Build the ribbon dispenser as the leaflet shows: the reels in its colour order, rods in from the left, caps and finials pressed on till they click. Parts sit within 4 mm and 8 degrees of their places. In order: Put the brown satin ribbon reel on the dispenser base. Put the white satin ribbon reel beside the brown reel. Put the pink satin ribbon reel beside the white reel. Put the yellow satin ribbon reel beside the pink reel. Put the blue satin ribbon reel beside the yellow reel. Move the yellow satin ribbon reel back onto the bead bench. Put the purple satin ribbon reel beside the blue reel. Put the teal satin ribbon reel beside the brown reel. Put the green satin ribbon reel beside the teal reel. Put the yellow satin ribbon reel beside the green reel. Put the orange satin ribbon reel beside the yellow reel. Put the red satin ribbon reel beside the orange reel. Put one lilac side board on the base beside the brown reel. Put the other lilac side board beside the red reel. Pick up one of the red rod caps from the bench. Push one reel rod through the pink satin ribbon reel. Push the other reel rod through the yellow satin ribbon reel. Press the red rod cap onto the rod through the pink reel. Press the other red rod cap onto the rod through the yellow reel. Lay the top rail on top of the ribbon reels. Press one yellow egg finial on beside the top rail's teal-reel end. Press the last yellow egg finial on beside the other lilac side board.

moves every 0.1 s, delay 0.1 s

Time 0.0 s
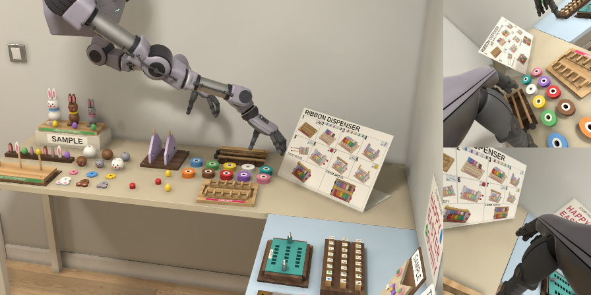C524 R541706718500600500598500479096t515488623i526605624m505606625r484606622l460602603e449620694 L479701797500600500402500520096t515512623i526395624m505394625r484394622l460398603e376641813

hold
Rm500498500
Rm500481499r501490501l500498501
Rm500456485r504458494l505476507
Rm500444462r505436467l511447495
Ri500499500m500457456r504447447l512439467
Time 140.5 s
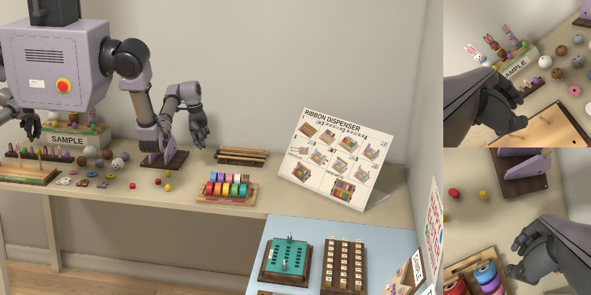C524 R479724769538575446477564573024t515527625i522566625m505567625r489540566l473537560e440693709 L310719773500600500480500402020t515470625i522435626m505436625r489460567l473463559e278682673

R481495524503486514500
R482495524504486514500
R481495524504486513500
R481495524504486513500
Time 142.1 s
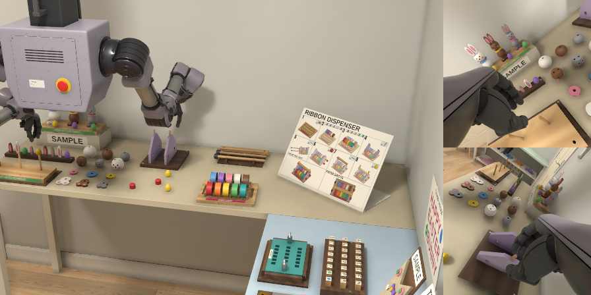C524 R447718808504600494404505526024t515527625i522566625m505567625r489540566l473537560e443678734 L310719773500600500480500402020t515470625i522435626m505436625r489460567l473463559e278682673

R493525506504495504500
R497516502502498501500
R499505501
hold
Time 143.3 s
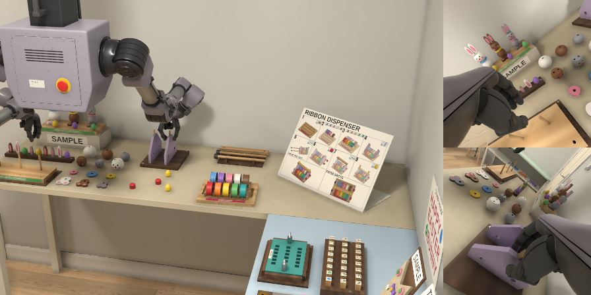C524 R443735812497600500401497517024t515527625i522566625m505567625r489540566l473537560e443676737 L310719773500600500480500402020t515470625i522435626m505436625r489460567l473463559e278682673

hold
hold
Rt500503500i500499500m500499500
Rt500506500i500496500m500496500
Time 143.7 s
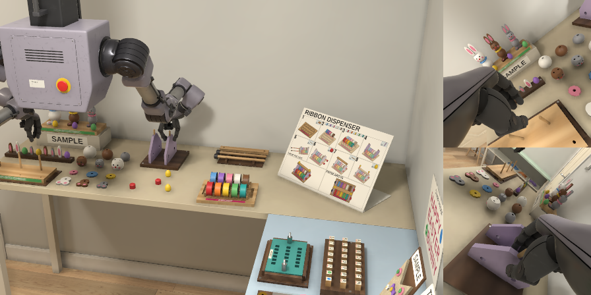C524 R443735812498600501401497517024t515528625i522566625m505566625r489540566l473537560e443676737 L310719773500600500480500402020t515470625i522435626m505436625r489460567l473463559e278682673

hold
Rt500505500i500495500m500496500
Rt500505500i500495500m500496500
Rt500505500i500495500m500496500
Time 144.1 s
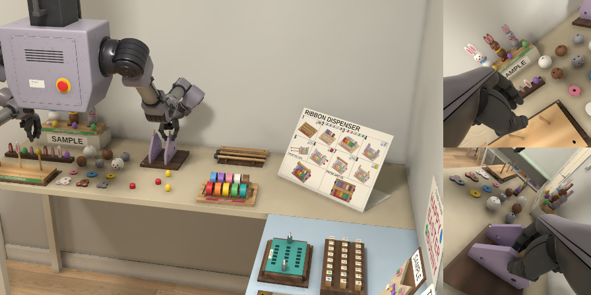C524 R443735812498600501401497517014t515534625i522562625m505562625r489540566l473537560e443676737 L310719773500600500480500402020t515470625i522435626m505436625r489460567l473463559e278682673

Rt500505500i500495500m500496500
Rt500501500i500499500m500495500
Rm500495500
Rt500508498i500496499m500498499
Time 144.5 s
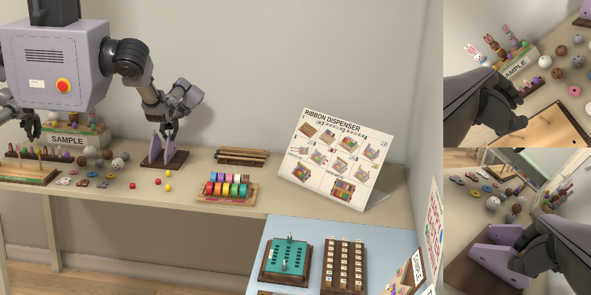C524 R443735812498600501401497517008t515535625i521559626m505557626r489540566l473537560e443676737 L310719773500600500480500402020t515470625i522435626m505436625r489460567l473463559e278682673

Rt502522492i499489496m500494496r500500497l500500498
Rt504533485i499484494m500489493
R500498499t505534483i499482493m500485492r500500497l500500497
R503489497i498482492r500500497
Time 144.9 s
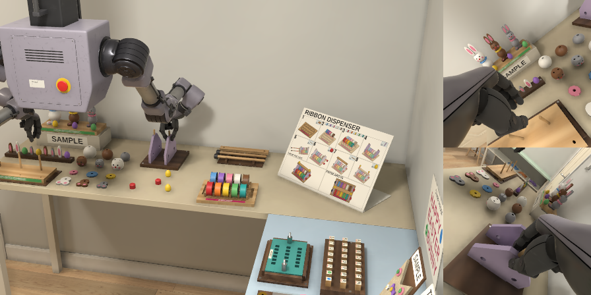C524 R443735812498600500401497517004t515539624i521558626m505558625r489540564l473537558e443676737 L310719773500600500480500402020t515470625i522435626m505436625r489460567l473463559e278682673

R508479494r500500497l500500498
R522475485501500501500i498481492r500500497l500500498
R535476475500501502500r500500497l500500498
R543479468500502502500
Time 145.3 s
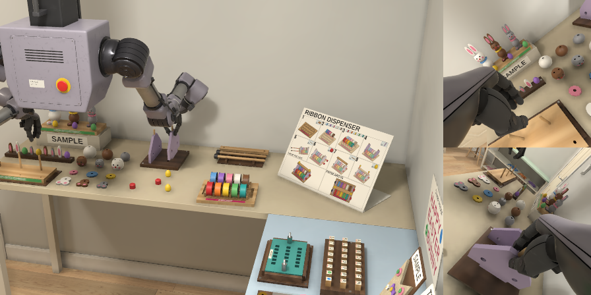C524 R451726806497600501402496518004t515539624i521558626m505558625r489540560l473537555e448680730 L310719773500600500480500402020t515470625i522435626m505436625r489460567l473463559e278682674

R545480465500502502500r500501497l500501498
R543484465
R544487463500501501500
R544489463500501501500r500501499l500501498
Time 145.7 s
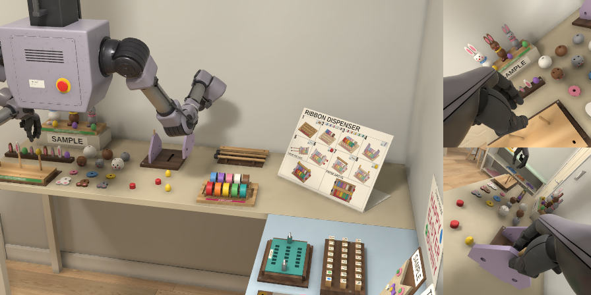C524 R467719793495600502402495519004t515539624i521558626m505558625r488541557l473538553e461682720 L310719773500600500480500402020t515470625i522435626m505436625r489460567l473463559e278682674

R544490461500501501500
R542490461501501501500
R541489461r500501499l500501499
R541489460
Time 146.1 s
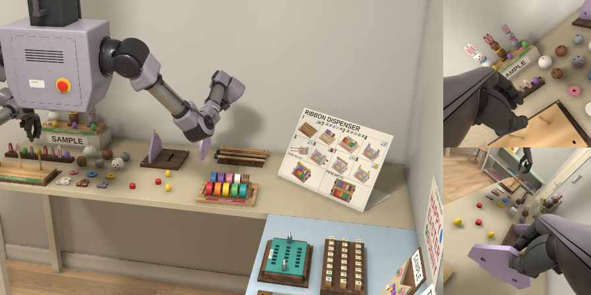C524 R485715777495600503402494521004t515539624i521558626m505558625r488542556l472539552e480679702 L310719773500600500480500402020t515470625i522435626m505436625r489460567l473463559e278682674

R542489459501500500500
R541490459501499500500
R541491458501499499500
R539493459501498499500
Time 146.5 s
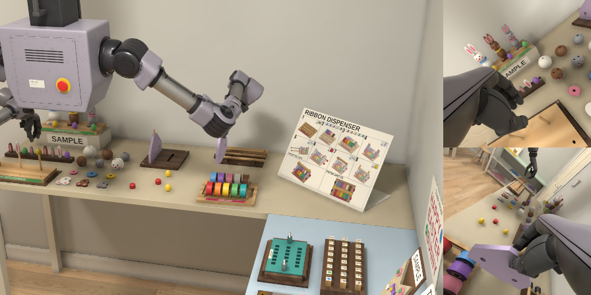C524 R504710758495600505402494520004t515539624i521558626m505558625r488543556l472540551e501662680 L310719773500600500480500402020t515470625i522435626m505436625r489460567l473463559e278682674

R539495457501497499500
R539498457502497499500
R538502458502496498500
R536509460501495498500
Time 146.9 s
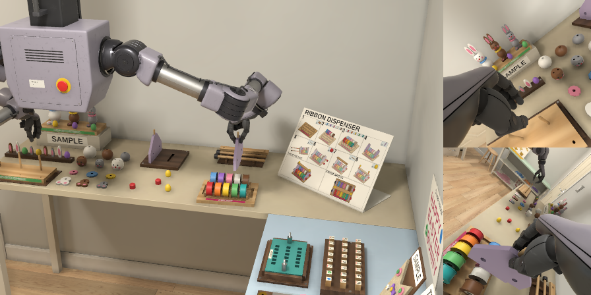C524 R518709743497600507401496516004t515539624i521558626m505558625r488543556l472540551e509647670 L310719773500600500480500402020t515470625i522435626m505436625r489460567l473463559e278682674

R531518465500494498500
R519534477500496499500
R509547489
R501545498
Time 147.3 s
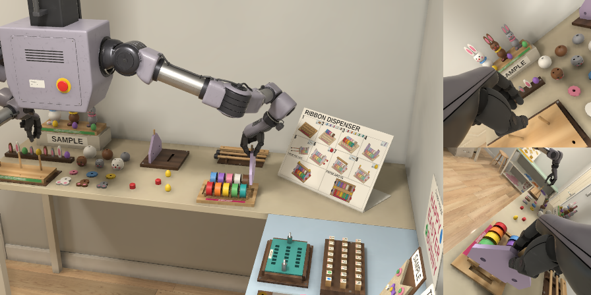C524 R529719730498600508401497510004t515539624i521558626m505558625r488543556l472540551e510643667 L310719773500600500480500402020t515470625i522435626m505436625r489460567l473463559e278682673

R499534501
R500518501
hold
hold
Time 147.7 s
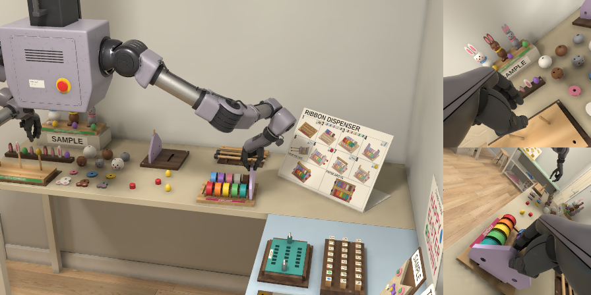C524 R529731730498600508400497510004t515539624i521558626m505558625r488543556l472540551e504657672 L310719773500600500480500402020t515470625i522435626m505436625r489460567l473463559e278682673

hold
R502501500499501502500
R502502500499501504500
R501503501499501503500t506532484i498480491
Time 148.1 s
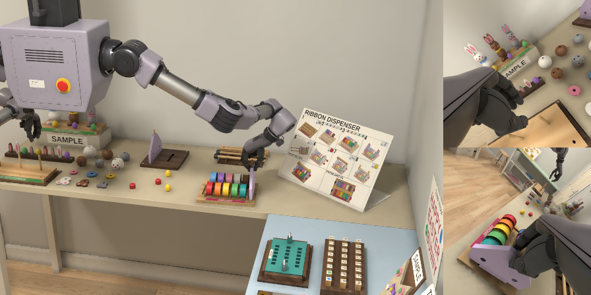C524 R530731730497600507401496510004t515539624i521558626m505558625r488543556l472540551e504657673 L310719773500600500480500402020t515470625i522435626m505436625r489460567l473463559e278682673

R500504501498501501500
R500505501497500500500
R501504503496500500500
hold
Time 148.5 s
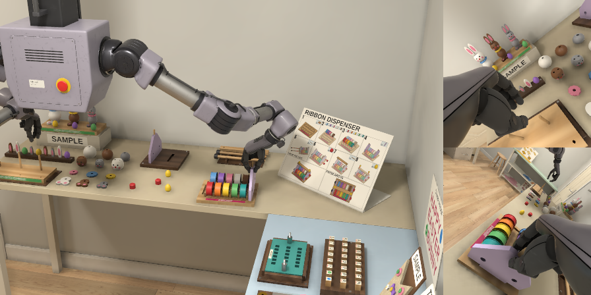C524 R530733730495600504401494511004t515539624i521558626m505557625r488543556l472540551e502660677 L310719773500600500480500402020t515470625i522435626m505436625r489460567l473463559e278682673

hold
R500500499
hold
R500500501
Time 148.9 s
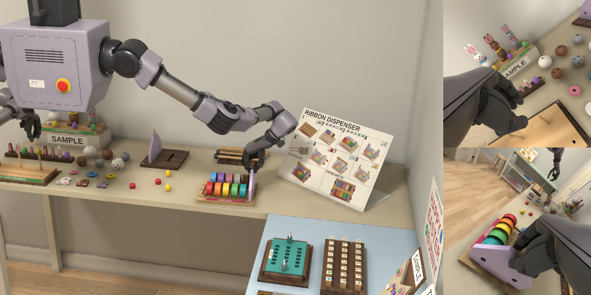C524 R530733731495600502401494511004t515539624i521558626m505557625r488543556l472540551e501661679 L310719773500600500480500402020t515470625i522435626m505436625r489460567l473463559e278682673

R501502502498500501500
R501505503497500501500
R500505503
R500504501
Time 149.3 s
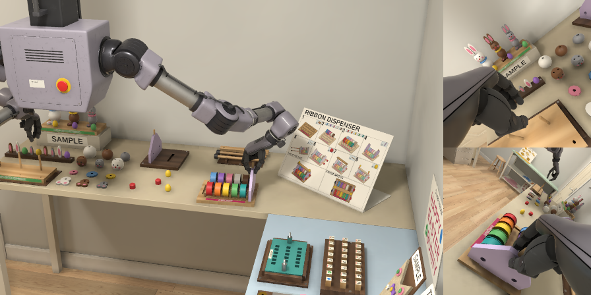C524 R530735731494600500401494512004t515539624i521558626m505557625r488543556l472540551e500663683 L310719773500600500480500402020t515470625i522435626m505436625r489460567l473463559e278682673

hold
R500501500
hold
hold
Rt504524490i499485494m500489495
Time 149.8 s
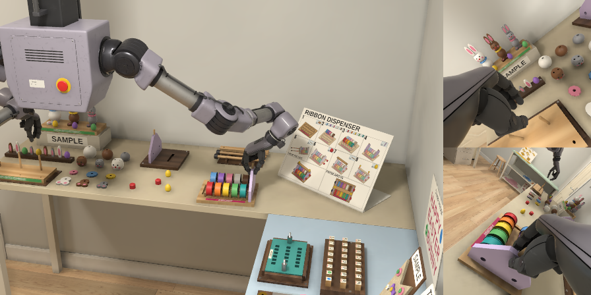C524 R530735731494600499401494512004t515539624i521558626m505557625r488543556l472540551e500663684 L310719773500600500480500402020t515470625i522435626m505436625r489460567l473463559e278682673

Rt501509497i500495498m500496498
Rt500499500i500501500m500501500
hold
Ri500501500m500501500
Rt500500499m500501500
Rt500498500i500503500m500503500
